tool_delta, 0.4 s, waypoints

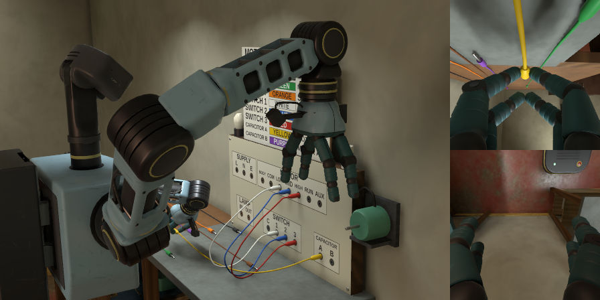R 142 247 915, 0 100 0, -46 0 89, 112, tips 19 -66 131, 19 66 131, -19 66 131, -19 -66 131. L -180 621 1813, -40 65 65, -85 0 -52, 8, tips 19 12 130, 19 -12 131, -19 -7 129, -19 8 129. Base. Camera 691, -1 20 98, 100 3 0

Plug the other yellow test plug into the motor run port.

R500500500500500500500i500500500m500500500r500500500 L484493427526501522492t500495498i500507497m500502499r500498499 B500500500
